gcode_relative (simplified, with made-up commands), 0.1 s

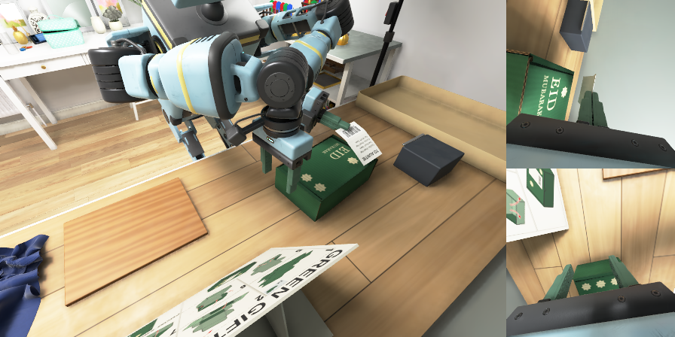R 657 -191 153, 2 1 -100, -100 3 -2, 66. L 637 65 153, 93 29 -21, 22 -2 97, 0. Base. Camera 888 -439 503, -57 44 -69, 63 77 -2

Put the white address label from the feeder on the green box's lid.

T2 G91 G1 X-6.3 Y-22.0 Z-2.1 A-0.1 B-0.7 C0.7 S0.0
